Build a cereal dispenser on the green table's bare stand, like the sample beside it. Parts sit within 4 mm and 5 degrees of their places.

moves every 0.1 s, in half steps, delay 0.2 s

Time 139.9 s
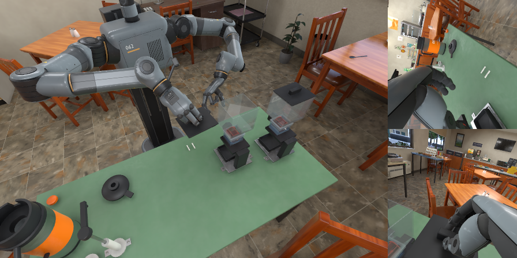C550 R495618361543590510545488412011t517531623i525559625m506558624r486543556e372581368 L518659413526583451589500546071t517497624i528410625m506410624r487460566e540613531

R598476552500506500500e613484509
R600490553500506500500e613492517
R598498552499506498500e608494525
R584514543
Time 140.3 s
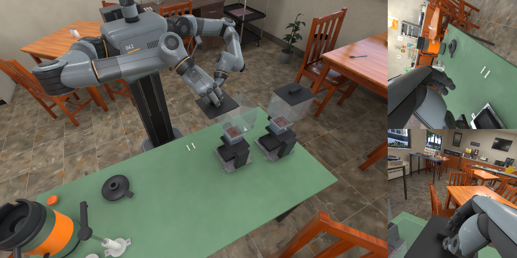C550 R512609369543590509542489410011t517531623i525559625m506558624r486543556e395577368 L518659413526583451589500546071t517497624i528410625m506410624r487460566e540613531

R566528533499504498500
R535538518
R512536504
R499522498
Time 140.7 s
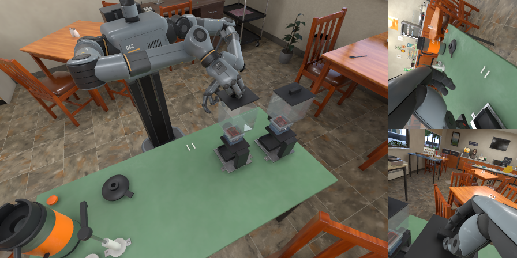C550 R532610380543590507539489409011t517531623i525559625m506558624r486543556e415577373 L518659414526583451589500546071t517497624i528410625m506410624r487460566e540613531

R497508499
hold
hold
R499504498499498503500
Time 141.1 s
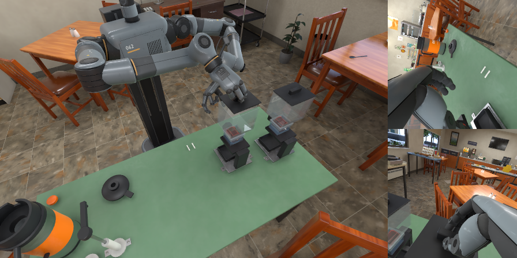C550 R535616381543590506538488408011t517531623i525559625m506558624r486543556e417580374 L518659413526583451589500546071t517497624i528410625m506410624r487460566e540613531

R497512497
R497520497498498501500
R497522499
R498520501
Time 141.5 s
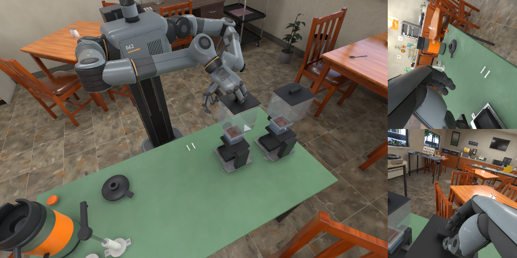C550 R535617381542590506539488409011t517531623i525559625m506558624r486543556e417581373 L518659414526583451589500546071t517497624i528410625m506410624r487460566e540613531

R501516502e500500500
R501508502
hold
hold
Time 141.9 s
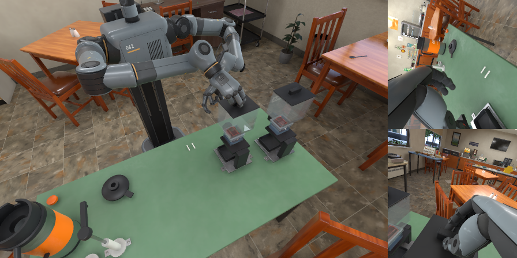C550 R535622381542590506539488409011t517531623i525559625m506558624r486543556e417582373 L518659413526583451589500546071t517497624i528410625m506410624r487460566e540613531

hold
R500502500t501513496i499493497m500495497 L507502489491500492500
Rt500504499i500498499m500498499 L516506478482502483500
Rt500499500i500501500m500501500 L521510468473504475500
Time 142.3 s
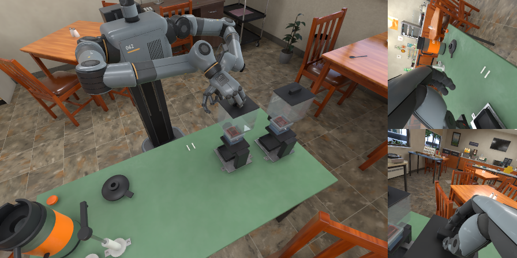C550 R535622381542590506539488409011t517531623i525559625m506558624r486543556e417582373 L518659413526583450589499546071t517497624i528410625m506410624r487460566e540613531

Ri500501500m500501500 L525512462467504471500
Rt500498500i500502500m500502500 L524510465470504472500
R499498498t500498500i500502500m500503500 L519508475478504480500
R496486499t500494500i501507500m500508500r500499502 L510504486488502489500
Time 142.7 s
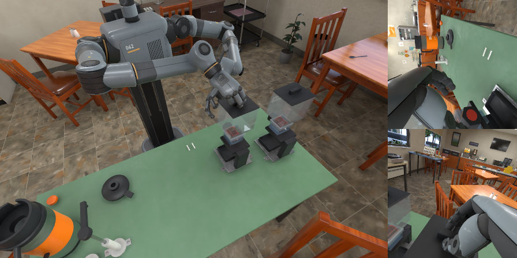C550 R534622381542590506539488409014t517529623i525560625m506560624r486543556e417582373 L523660406539565434589492545071t517497624i528410625m506410624r487460566e539618531

R489468497t500488500i501512500m500514500r500499505
R475442494i501513500m500513500r500499505
R458428487t500494500r500499505
R435446469r500499505e433470482
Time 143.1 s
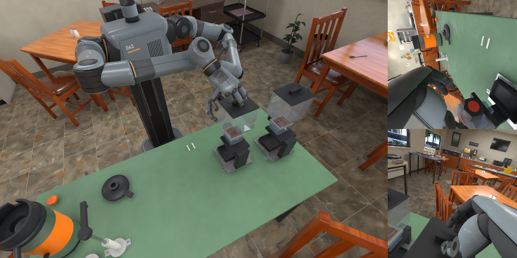C550 R533618380542590506539488409032t517522623i526569625m506570624r487542559e416581373 L525661403542557429589489544071t517497624i528410625m506410624r487460566e537621531

R418474451r500499505
R425492451501500502500
R444498464
R473500482
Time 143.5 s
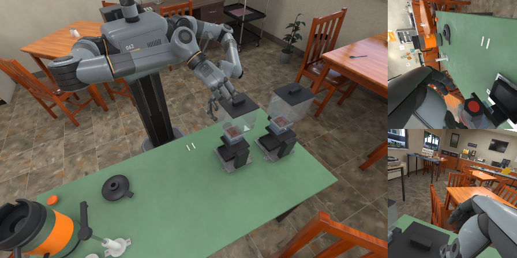C550 R521608374543590506539487409041t517518623i526576625m506576624r487541565e402576369 L525661403542557429589489544071t517497624i528410625m506410624r487460566e537621531

hold
hold
L501500502
hold
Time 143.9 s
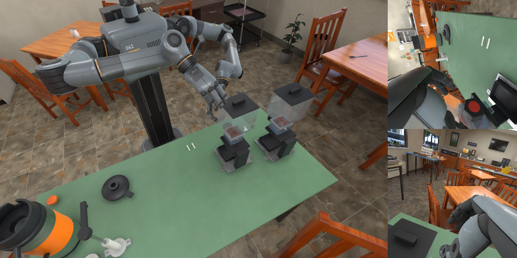C550 R513608370542591506540488409041t517518623i526576625m506576624r487541566e394576368 L525661403542557429589489544071t517497624i528410625m506410624r487460566e537621531

R497500499 L497500499
R497500499
R497500499
hold
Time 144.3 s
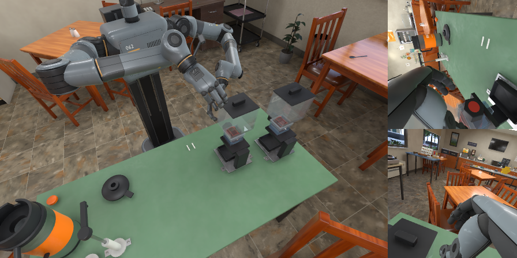C550 R513608369542591506540488409041t517518623i526576625m506576624r487541566e394576368 L525661403542557429589489544071t517497624i528410625m506410624r487460566e537621531

hold
L506516487501502496500t500498500i500503500m500503500
L513534475501502491500t500496500i499505500m500505500
L517544469503502491500t500496500
L517544469t500496500i499505500m500505500
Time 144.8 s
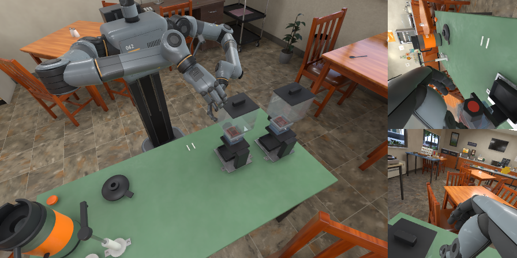C550 R513608369542591506540488409041t517518623i526576625m506576624r487541566e394576368 L526662402543556429589488544070t517497624i527410625m506410624r487460566e537622530

L513534477t500496500i500505500m500505500
L508522485t500496500i500505500m500505500
L504512492t500496500i500505500m500505500
R500500500 L501504497499500498500t500496500i500505500m500505500
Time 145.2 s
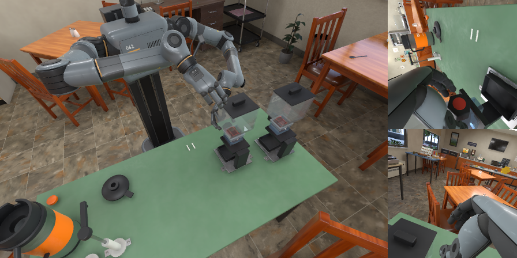C550 R513608369542591506539488409041t517518623i526576625m506576624r487541566e394576368 L529670396544556430589483543060t517493624i527416625m506416624r487460566e537629524

L500500500t500496500i500505500m500505500
Lt500496500i500505500m500505500
Lt500496500i500505500m500505500
Lt500496500i500505500m500504500
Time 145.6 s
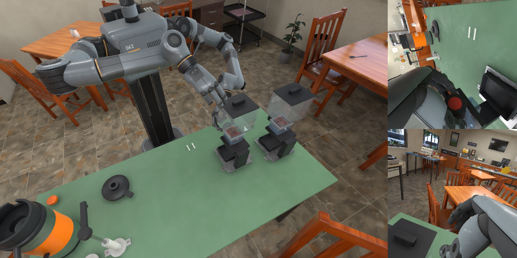C550 R513608369542591506540488409041t517518623i526576625m506576624r487541566e394576368 L530673395545555430589483543048t517488624i526423625m506423624r487460566e537630522

Lt500496500i500505500m500505500
Lt500499500i500501500m500500501
Lt500489499i500504499m500504499r500500499
Lt501479496i499509498m500508497r500500497
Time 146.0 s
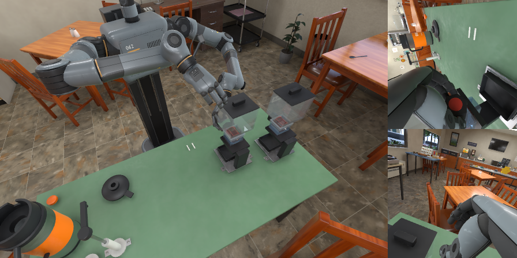C550 R513608369542591506540488409041t517518623i526576625m506576624r487541566e394576368 L530673395545555430589483543041t517485624i526427625m506427624r487460566e537630522

Lt502473494i499513497m500512496
Lr500500497
L500498500499500503500t502473493i499515496m500514495r500500497
L499496498494498515500
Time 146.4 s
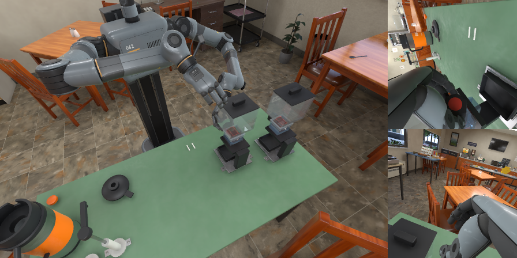C550 R513608369542591506540488409041t517518623i526576625m506576624r487541566e394576368 L530673395545555430589483543038t517482624i526428625m506428625r487460564e537630523

L499496496491496528500r500500497
L501496497486496534500i499515497r500500497
L502496499486498532500
L503498501486500528500
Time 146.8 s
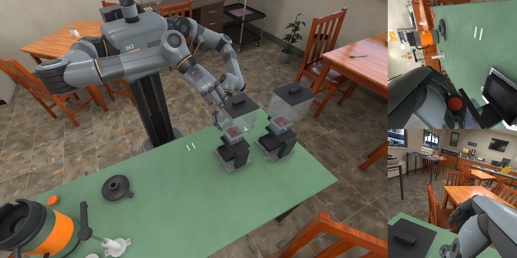C550 R513608369542591506540488409041t517518623i526576625m506576624r487541566e394576368 L530672394540557428589494544037t517482624i526428624m506428624r487460561e534633524

L503498501490500520500t503473493r500499498
L502498499493500511500
L500498500498500501500
L497500499504500488500r500498499
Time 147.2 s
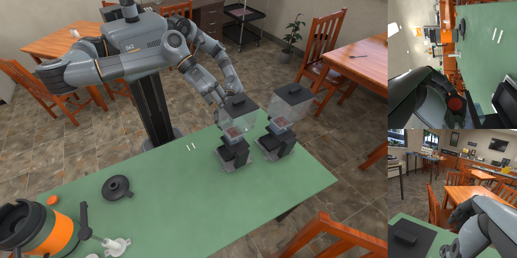C550 R513608369542591506540488409041t517518623i526576625m506576624r487541566e394576368 L530672394529558424588515545037t517482624i526428625m506428624r487460559e526643526

L496500499511500477500
L496500499514500472500
L496500499512500473500
L498500501507500483500
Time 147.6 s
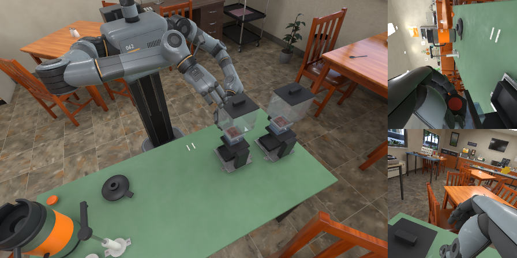C550 R513608369542591506539488409041t517518623i526576625m506576624r487541566e394576368 L530672394532558425589509545037t517482624i526428625m506428624r486458556e529639525

hold
hold
hold
hold
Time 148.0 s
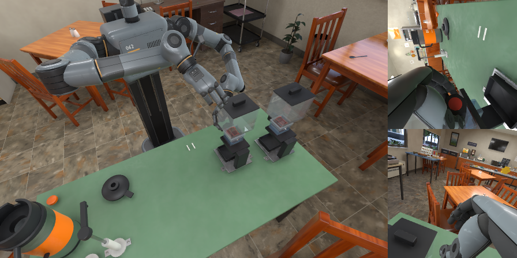C550 R513608369542591506539488409041t517518623i526576625m506576624r487541566e394576368 L530672394540557428589495545037t517482624i526428625m506428624r486457556e535632524

Lt502480496i499511498m500510497
Lt501493499i500504499m500504499
Lt500501500i500499500m500499500
L500500500t500501500i500499500m500499500
Lt500501500i500498500m500498500
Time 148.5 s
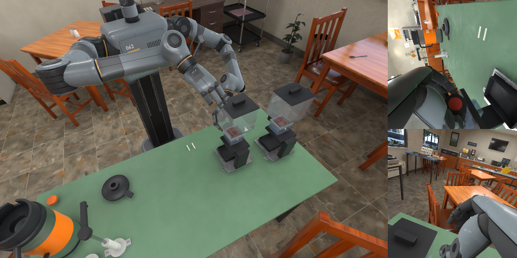C550 R513608369542591506540488409041t517518623i526576625m506576624r487541566e394576368 L530672394539557428589495545038t517482624i526428625m506428624r486457556e535632524

Lt500502500i500498500m500498500
Lt500505500i501493500m500494500r500501502
Lt500509500i501489500m500489500r500501505
Lt500512500i501486500m500486500r500503506
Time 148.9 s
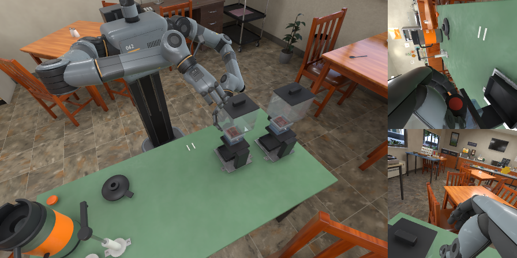C550 R513608369542591506540488409041t517518623i526576625m506576624r487541566e394576368 L530672394539557428589495545042t517485624i526426625m506426625r486457556e535632524

Lt500509500m500489500r500502506
Lt500505500r500501505
Lr500500504
hold
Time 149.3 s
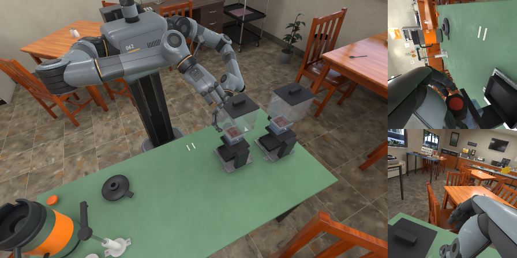C550 R513608369542591506540488409041t517518623i526576625m506576624r487541566e394576368 L530672394539557428589495545064t517494624i527413625m506414625r487459562e535632524

hold
hold
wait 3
L494488508
L489474518
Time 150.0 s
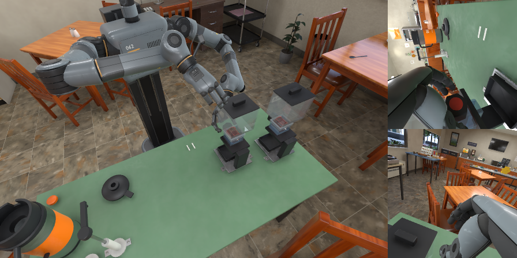C550 R513608369542591506540488409041t517518623i526576625m506576624r487541566e394576368 L530672394539557428589495545071t517497624i527410625m506410625r487460566e535632524

L482456535
L474444553
L460454570
L449476580e484440571
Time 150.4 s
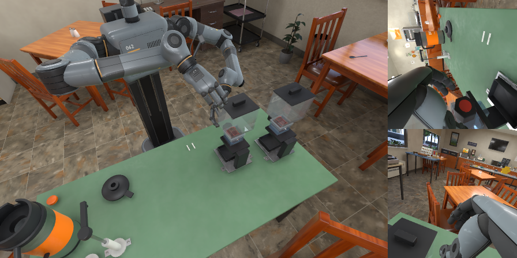C550 R513608369542591506540488409041t517518623i526576625m506576624r487541566e394576368 L527665400539557428589495545071t517497624i527410625m506410625r487460566e536627528

L452490571e479452562
L466496549e483466544
L483500525e491482522
Le496496508
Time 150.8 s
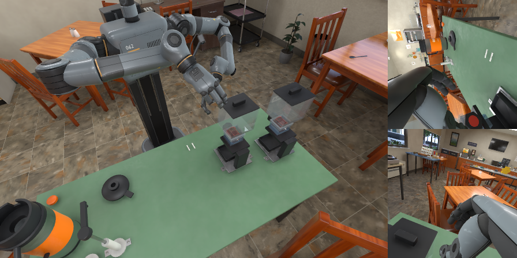C550 R513608369542591506540488409041t517518623i526576625m506576624r487541566e394576368 L518660414539557428589495545071t517497624i527410625m506410625r487460566e534614542

hold
hold
hold
hold
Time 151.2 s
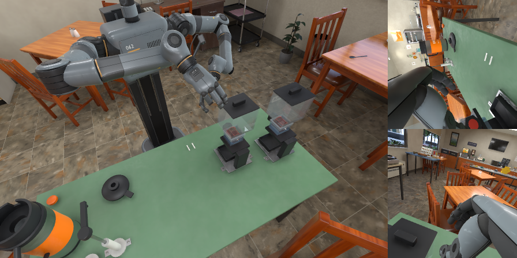C550 R513608369542591506539488409041t517518623i526576625m506576624r487541566e394576368 L516660417539557428589495545071t517497624i527410625m506410625r487460566e532612544

hold
L500500500
hold
hold
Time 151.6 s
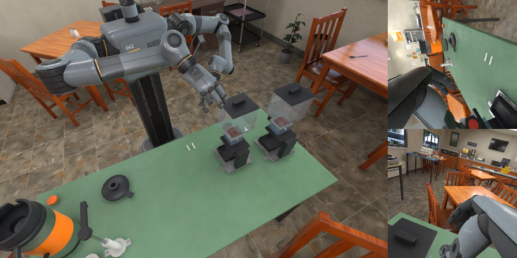C550 R513608369542591506539488409041t517518623i526576625m506576624r487541566e394576368 L516660417539557428589495545071t517497624i527410625m506410625r487460566e532612544

hold
hold
hold
hold
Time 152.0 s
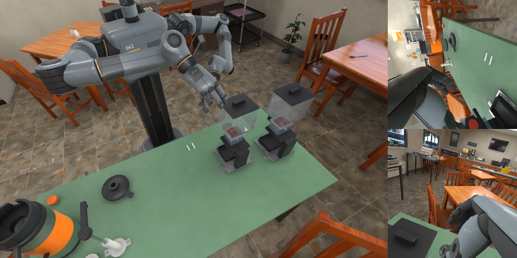C550 R513608369542591506540488409041t517518623i526576625m506576624r487541566e394576368 L516660417539557428589495545071t517497624i527410625m506410625r487460566e532612544

done
